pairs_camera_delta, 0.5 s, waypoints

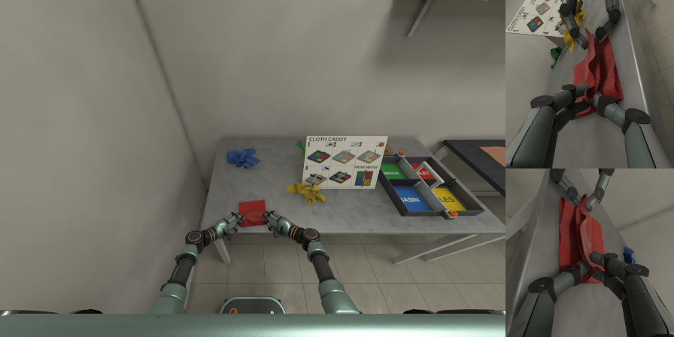R 59 240 824, -73 -20 65, 0 -96 -29, 0, tips 0 -8 145, 12 8 146, -12 7 146. L -58 247 818, 73 -20 65, 0 96 29, 0, tips 0 7 144, 12 -7 146, -12 -7 146. Base. Head 0 49. Camera 1610, 0 -66 -75

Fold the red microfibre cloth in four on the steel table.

R: position x=+1 y=+3 z=-2 thumb thumb_x=+0 thumb_y=+6 thumb_z=-3 index index_x=+0 index_y=-5 index_z=-2 middle middle_x=+0 middle_y=-5 middle_z=-2 | L: position x=+2 y=+7 z=-6 rotation rx=+0.1 ry=+0.1 rz=-0.1 thumb thumb_x=+0 thumb_y=-7 thumb_z=-3 index index_x=+0 index_y=+5 index_z=-2 middle middle_x=+0 middle_y=+5 middle_z=-2 | base forward=+0 left=+0 turn_left=+0.0
